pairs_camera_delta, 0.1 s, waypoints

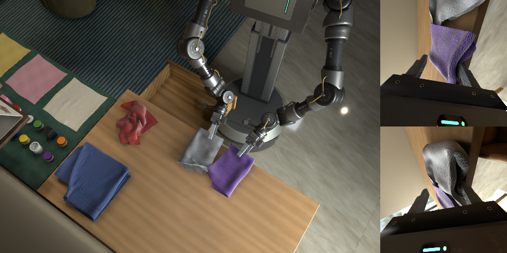R 105 49 1802, -31 95 5, 19 1 98, 76. L 248 133 1754, -61 78 15, 36 10 93, 76. Base. Camera 2482, -3 -45 -89

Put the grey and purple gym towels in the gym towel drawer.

R: position x=-2 y=+3 z=-2 rotation rx=+0.8 ry=-0.5 rz=-0.4 | L: position x=-1 y=+2 z=-1 | base forward=+0 left=+0 turn_left=+0.0
